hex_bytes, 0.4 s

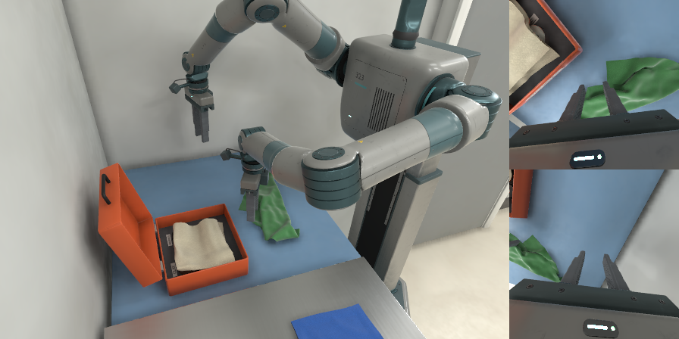R -176 581 1047, 0 100 0, -54 0 84, 44. L 6 714 796, 0 100 0, 19 0 98, 43. Base. Camera 749, 1 57 82, 100 -2 0

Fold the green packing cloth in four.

800800800800800800A8E7DA7FE8AF800800800AA6800800800
